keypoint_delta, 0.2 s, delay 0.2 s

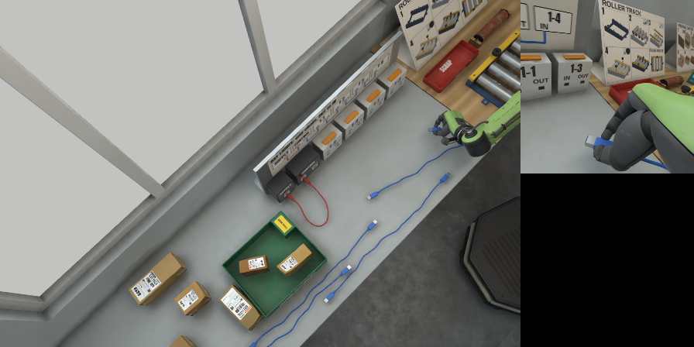R 394 1525 681, -33 94 14, 13 -10 99, 3, tips 18 34 124, 16 58 125, 6 45 63, -10 43 55. Base. Camera 1621, -14 93 33, 99 15 0

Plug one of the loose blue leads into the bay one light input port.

R466554538502501506506503496t501521492i504479491m500500500r500500500 B500500500
